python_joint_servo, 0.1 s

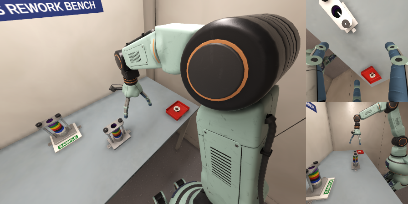R joints -11 10 96 -2 65 62, 455 87 1090, 2 1 -100, 64 -77 1, 142, tips 0 -82 146, 71 41 147, -71 41 147. Torso joints 263. Base. Camera 47 175 1515, 64 -31 -70, -43 -90 0
arm.servo_j([-0.191, 0.183, 1.667, -0.028, 1.129, 1.080])
arm.gripper.move(0.142)
arm.move_thumb(0.000, -0.082, 0.146)
arm.move_index(0.071, 0.041, 0.147)
arm.move_middle(-0.071, 0.041, 0.147)
torso.move(0.263)
base.move(0.000, 0.000, 0.000)

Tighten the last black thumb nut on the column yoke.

finish()
